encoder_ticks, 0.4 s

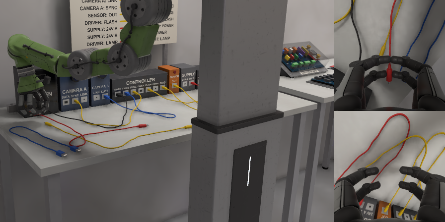R joints 29 -18 76 54 59 -146 -84, 438 -389 74, 0 0 -100, -42 91 0, 40, tips 18 -28 131, 18 28 130, -18 28 131, -18 -28 131. L joints 23 20 45 36 119 152 37, 522 377 44, -20 -13 -97, -54 84 0, 0, tips 18 9 130, 18 -4 130, -18 -12 130, -18 13 130. Torso joints 729. Base. Camera -963 906 551, 76 -57 -30, -60 -80 2
2373,1839,2912,2667,2718,384,1088,40,18,-28,131,18,28,130,-18,28,131,-18,-28,131,2312,2280,2555,2454,3404,3772,2471,0,18,9,130,18,-4,130,-18,-12,130,-18,13,130,729,0,0,2048

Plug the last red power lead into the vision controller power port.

2373,1839,2912,2667,2718,384,1088,41,18,-28,131,18,28,130,-18,28,131,-18,-28,131,2311,2281,2554,2455,3404,3772,2472,0,18,7,130,18,-2,128,-18,-9,129,-18,10,129,729,-3,-57,2048
